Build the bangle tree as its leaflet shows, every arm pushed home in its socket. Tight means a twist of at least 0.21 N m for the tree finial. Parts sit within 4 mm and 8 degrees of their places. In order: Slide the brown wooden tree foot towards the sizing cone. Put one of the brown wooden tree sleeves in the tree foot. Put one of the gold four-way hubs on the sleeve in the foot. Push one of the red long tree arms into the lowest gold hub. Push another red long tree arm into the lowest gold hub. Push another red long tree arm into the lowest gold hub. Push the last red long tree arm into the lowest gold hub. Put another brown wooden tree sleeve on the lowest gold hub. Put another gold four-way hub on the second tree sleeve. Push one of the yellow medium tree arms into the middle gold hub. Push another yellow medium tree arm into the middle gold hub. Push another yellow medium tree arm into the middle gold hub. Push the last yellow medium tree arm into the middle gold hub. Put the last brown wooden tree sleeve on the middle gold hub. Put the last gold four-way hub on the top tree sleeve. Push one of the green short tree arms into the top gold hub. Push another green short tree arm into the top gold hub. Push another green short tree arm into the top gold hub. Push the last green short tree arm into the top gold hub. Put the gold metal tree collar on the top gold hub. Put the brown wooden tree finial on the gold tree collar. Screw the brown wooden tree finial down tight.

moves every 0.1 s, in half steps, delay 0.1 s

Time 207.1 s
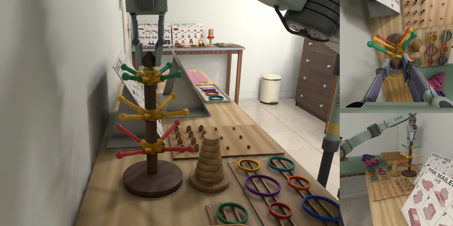C520 R489523405501600500599499488028e569498388

R500500500500614500500
R499500499500616500500
R499500499500616500500
R499500499500618500500
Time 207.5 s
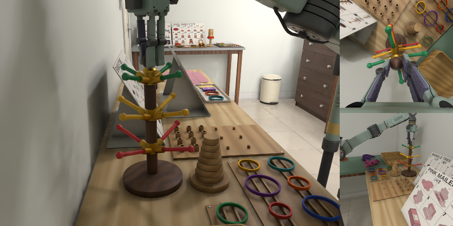C520 R489523405501600499568499426028e569499388

R500500500500610500500
R500500500500570500500
R500500500500528500500
hold
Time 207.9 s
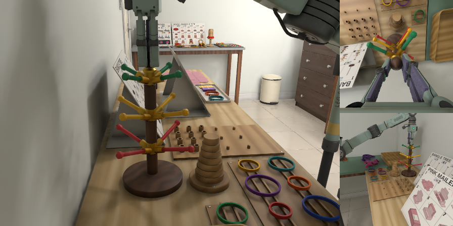C520 R489523404500600499493499400028e569499387

hold
R500500500500500500510
R500500500500500500508
hold
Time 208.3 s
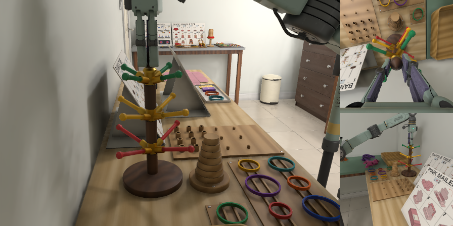C520 R489523404500600499491499400030e569499387

hold
R500500500500492500500
R499500501500454500500
R499500501500412500500
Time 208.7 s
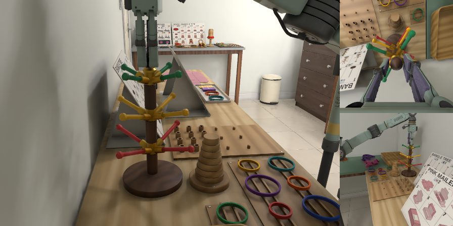C520 R489523404500600499492499400036e569499387

R500500500500390500500
R499500499500386500500
R499500499500388500500
R500500500500384500500
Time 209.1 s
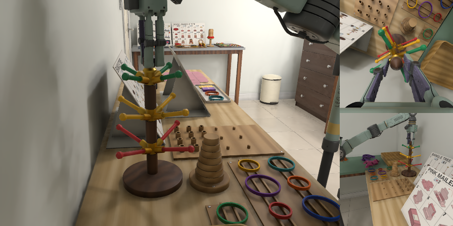C520 R489523404501600499558499418036e569499388

R500498500499386501500
R500498500499384501500
R500500500500386500500e497502500
R500502500501386499500
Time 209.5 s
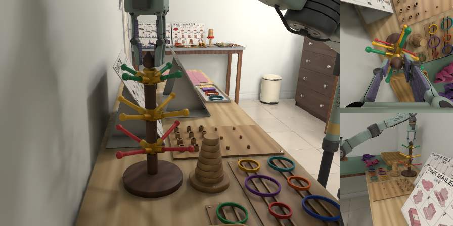C520 R489523405500600499599499486036e570498388

R499502499500384500500
R500498500500386500500
R501498499500386500500
R501500499500386500500
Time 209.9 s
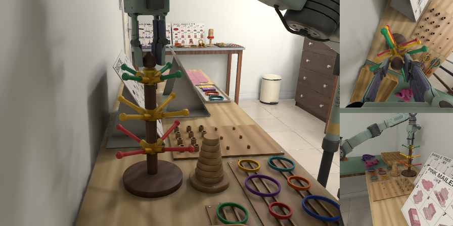C520 R489523404501600500584499555036e570498388

R501502499500384500500
R500500500500386500500
R500500500500386500500
R500500500500386500500
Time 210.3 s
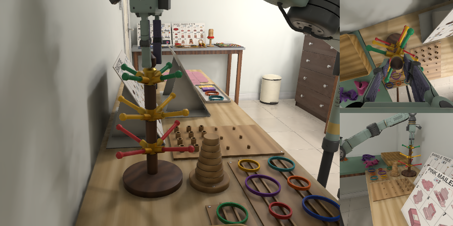C520 R489523404500600501508499600036e571496387

R500500500500386500500
R500498500500384500500
R501500501500384500500
R501500501500386500500
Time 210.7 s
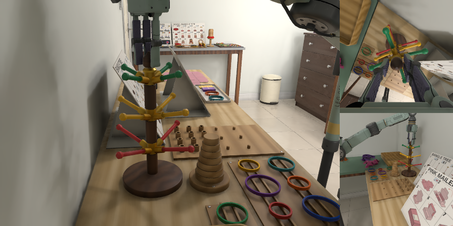C520 R489523404500600501433499574036e571495387

R500500500500384500500
R500498500500386500500
R500500500500384500500
R500500500500392500500
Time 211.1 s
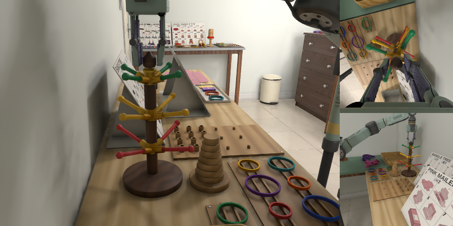C520 R489523404499600500400499502036e573493387

R500500500500432500500
R500500500500474500500
hold
R500500500500500500464
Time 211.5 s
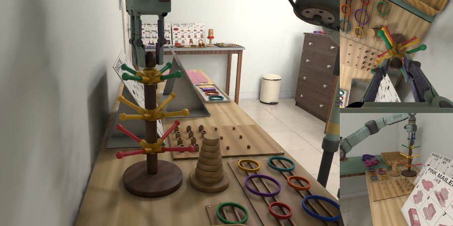C520 R489523404499600499412499452036e573492388

hold
hold
hold
hold
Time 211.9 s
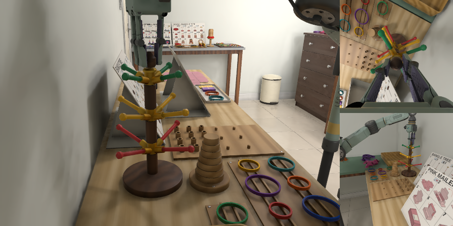C520 R489523404499600499412499452029e573492388

hold
R500500500500508500500
R500500500500546500500
R500500500500588500500
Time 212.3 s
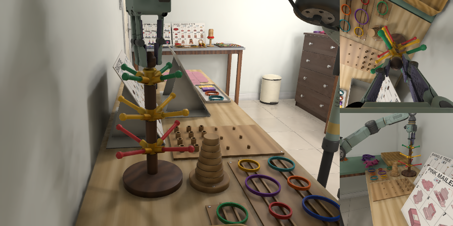C520 R489523404499600500411499454028e573492388

R500500500501608499500
R500500500501612499500
R500500500500614500500
R500500500500616500500
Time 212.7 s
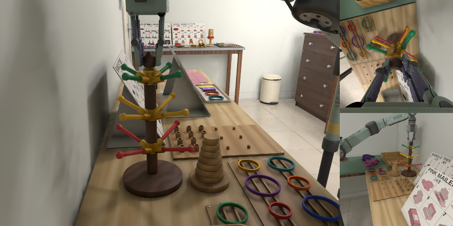C520 R489523404500600500401499511028e572494387

R500500500500616500500
R500500500500616500500
R500500500500616500500
R500500500500614500500
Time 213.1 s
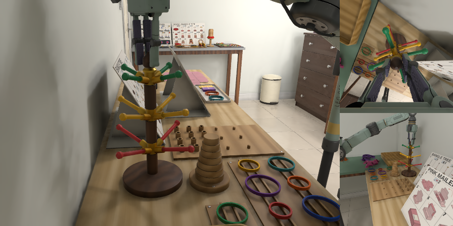C520 R489523404500600501440500580028e571495387

R500500500500612500500
R500500500500614500500
R500500500500616500500
R500500500500616500500
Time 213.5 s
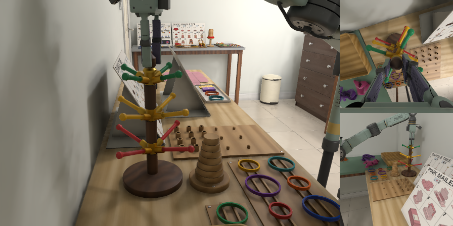C520 R489523404500600500526499596028e570497388

R500500500500616500500
R500500500500616500500
R499500499500616500500
R499500499500616500500
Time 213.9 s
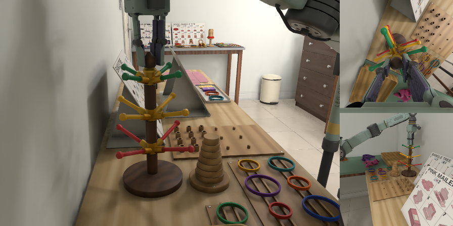C520 R489523405501600500588499547028e570498388

R500500500500614500500
R500500500500616500500
R500500500500616500500
R500500500500616500500
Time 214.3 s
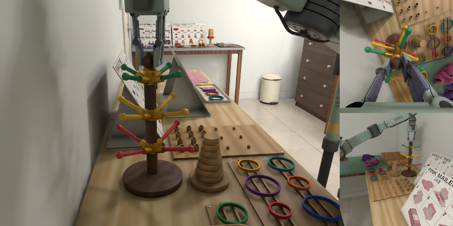C520 R489523405501600499595499468028e569498387

R500500500500616500500
R500500500500616500500
R500500500500616500500
R500500500500610500500
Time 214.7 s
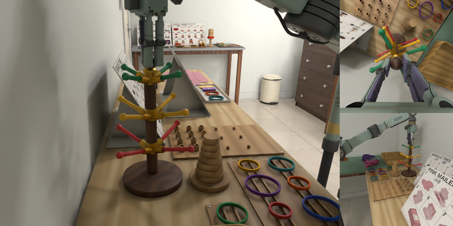C520 R489523405500600499542499409028e569499387

R500500500500568500500
R500500500500528500500
hold
hold
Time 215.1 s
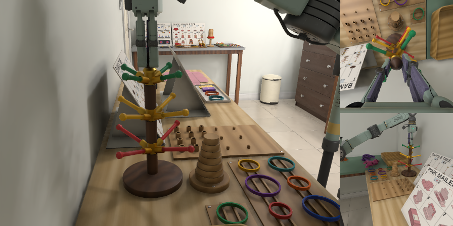C520 R489523404500600499491499400028e569500387

R500500500500500500510
R500500500500500500508
hold
hold
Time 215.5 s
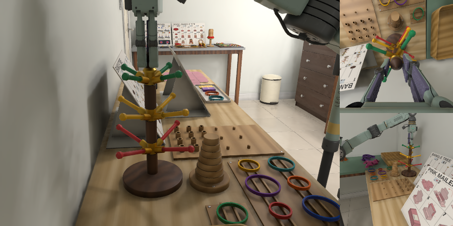C520 R489523404500600499491499400035e569500387

R500500500500494500500
R500500500500456500500
R499500501500414500500
R499500501500390500500
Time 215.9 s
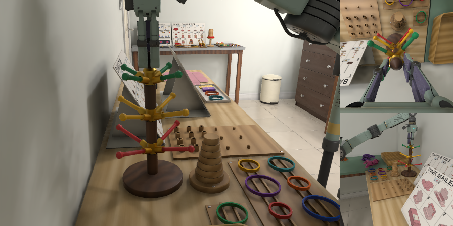C520 R489523404500600499511499401036e569499387

R500500500500386500500
R500500497500386500500
R499500499500384500500
R500500500500386500500
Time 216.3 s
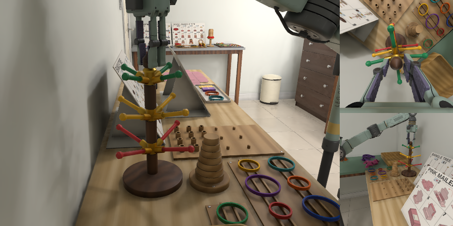C520 R489523404500600499579499439036e570499387

R500500500500386500500e496504501
R501500499500386500500
R500500500500386500500
R500500500500384500500
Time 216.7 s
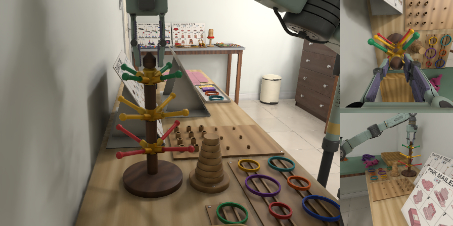C520 R489523404501600500599499517036e569499388

R500500500500388500500
R499500499500384500500
R500498500500384500500
R500500500500384500500
